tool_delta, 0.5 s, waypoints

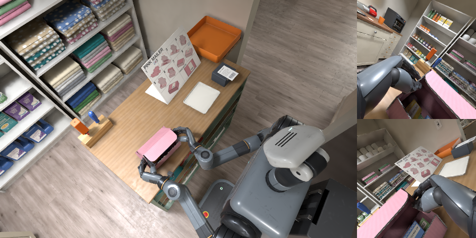R -85 993 444, -93 28 24, 24 -4 97, 1, tips 16 40 124, 24 58 124, 6 57 124, -13 51 120. L -223 992 298, -27 28 92, 96 6 27, 2, tips 16 -38 124, 24 -57 125, 6 -56 124, -13 -49 120. Base. Camera 1970, -5 88 47, 100 6 0

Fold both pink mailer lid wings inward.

R497498505502498500507t500497500i500503500m500503500r500503500 L495501505497498500498t503480492i499514495m500503499r500500499 B500500500
